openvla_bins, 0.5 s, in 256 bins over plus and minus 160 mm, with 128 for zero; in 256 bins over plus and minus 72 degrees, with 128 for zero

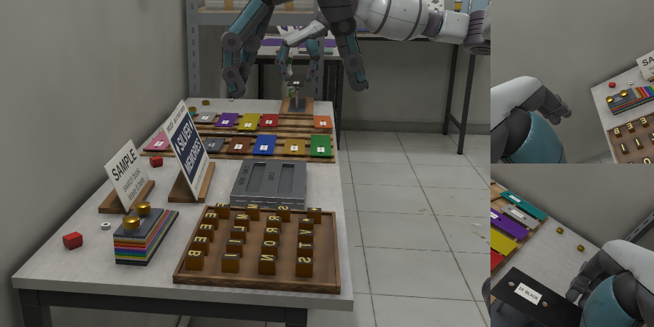R 158 -269 1685, -3 94 33, -99 -8 13, 45, tips 22 23 153, 30 87 155, 6 88 154. L 62 -100 648, 0 94 34, 100 -2 4, 119, tips 22 14 152, 30 -130 154, 6 -130 154. Base. Camera 415, 0 -94 -34

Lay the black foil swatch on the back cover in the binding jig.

128 137 131 128 128 128 63 127 128 128 128 128 128 128 128 128 128 128 128 128 128 128 255 128 128 128 128 128 128 128 128 128 128 128 128
